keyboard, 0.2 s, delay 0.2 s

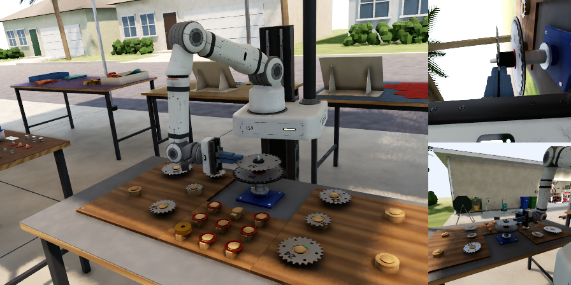R 41 401 1016, 87 1 -50, 0 100 1, 1. Base. Camera 514, -3 32 95, 100 9 0

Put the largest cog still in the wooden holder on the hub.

> a1 f4 i1 j3 x1
